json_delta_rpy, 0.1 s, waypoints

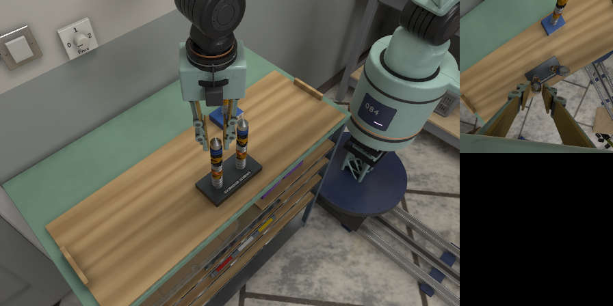R 810 -122 226, 0 0 -100, -77 64 0, 35. Camera 1145 269 858, -42 -43 -80, -72 69 0

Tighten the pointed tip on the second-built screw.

{"arm": {"position": {"x": 0.0, "y": 0.0, "z": 0.6}, "rotation": {"roll": 0.0, "pitch": 0.0, "yaw": 29.3}}}
